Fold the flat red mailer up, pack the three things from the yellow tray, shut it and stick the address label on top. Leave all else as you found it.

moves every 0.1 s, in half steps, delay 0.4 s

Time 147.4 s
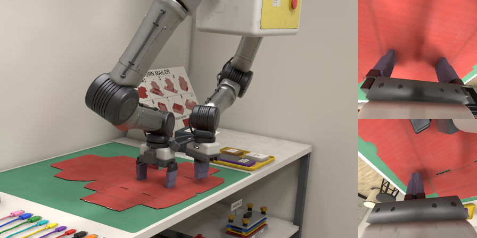C511 R525626683500600500434500575000e552559757 L491629677500600500584500445094e465556605

hold
R505500503
hold
R505502503
R505502503
R505500503
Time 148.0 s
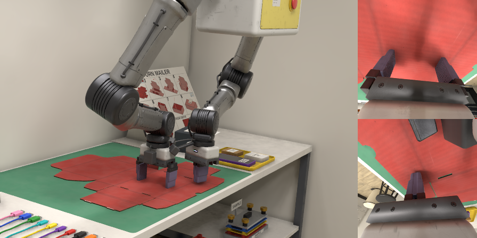C511 R525628682500600500434500575000e552559756 L491629677500600500584500445094e465556605

hold
R502498501500500500540 L503522497500500500460
R500492498500500500540 L503512497500500500460
R495480495500500500540 L501498494500498500460
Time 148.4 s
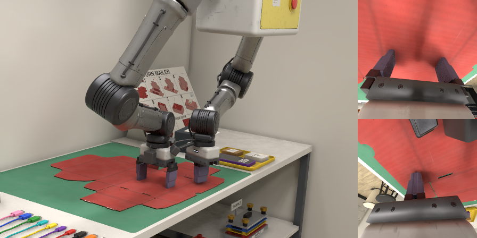C511 R525628683500600500434500575000e553559757 L491629677500600500584500445094e465556605

R483464488500498500540 L487474489
R466456486500496500540 L464452480500496500460
R431468488500486500540 L428458464500490500460
R404486494502476500540 L404480449500484500460
R390504497500472500540 L392494441500482500460e457448440
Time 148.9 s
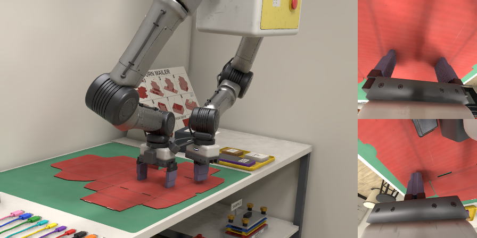C511 R525626682500600500434500575002e552559757 L492629676500600500584500446086e465556604

R395520500500472500540 L389496440500484500460
R422540502500478500533 L392496441500484500460
R453554501500486500500e469494472 L394498441500482500500
R482552500 L400502442500482500500
